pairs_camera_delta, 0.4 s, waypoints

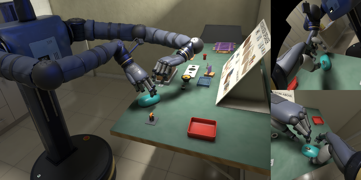R 54 -1 864, 36 73 58, 48 39 -78, 66, tips 15 6 124, 24 87 125, 6 88 125, -10 40 67, -21 39 60. L 102 -44 875, -37 90 22, 80 18 58, 18, tips 15 -23 124, 15 -70 125, 6 -44 74, -10 -40 66, -21 -39 60. Camera 491, -9 -87 -49

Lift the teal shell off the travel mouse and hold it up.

R: position x=+21 y=+32 z=+27 rotation rx=-0.5 ry=-0.4 rz=-0.4 grip=-11 thumb thumb_x=+0 thumb_y=+5 thumb_z=+0 index index_x=+0 index_y=-5 index_z=+0 middle middle_x=+0 middle_y=-5 middle_z=+0 ring ring_x=+0 ring_y=+0 ring_z=+0 little little_x=+0 little_y=+0 little_z=+0 | L: position x=+0 y=+28 z=+10 rotation rx=-0.1 ry=-0.5 rz=-0.3 grip=-1 thumb thumb_x=+0 thumb_y=+0 thumb_z=+0 index index_x=-1 index_y=+0 index_z=+0 middle middle_x=+0 middle_y=+0 middle_z=+0 ring ring_x=+0 ring_y=+0 ring_z=+0 little little_x=+0 little_y=+0 little_z=+0
